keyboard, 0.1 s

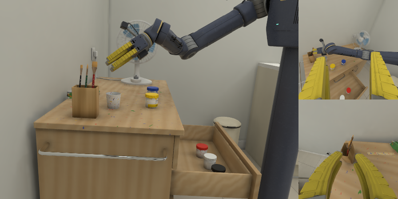R -141 94 896, -74 55 -38, -22 34 91, 35. L 287 -188 931, -73 25 63, 57 -29 77, 110. Camera 1060, 1 24 97, 100 -5 0

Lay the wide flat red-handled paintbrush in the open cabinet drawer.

R> a5 f4 s2 x1
